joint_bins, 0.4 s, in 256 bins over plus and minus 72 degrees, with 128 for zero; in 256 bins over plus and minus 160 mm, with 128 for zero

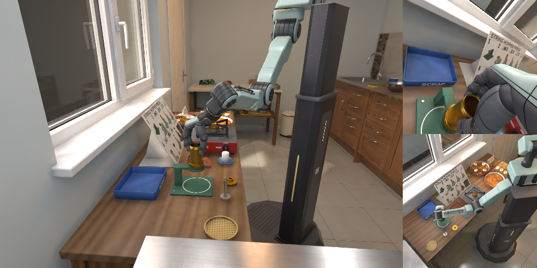R joints -101 43 62 -39 -109 90, 84 651 178, 1 0 -100, 100 -3 1, 43, tips 20 24 149, 31 86 150, 8 86 150, -13 52 67. Torso joints 710. Base. Camera -546 1249 561, 66 -66 -35, -71 -71 -1

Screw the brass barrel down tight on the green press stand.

128 123 137 128 133 114 102 128 123 129 128 131 128 128 131 128 128 128 128 128 128 128 128
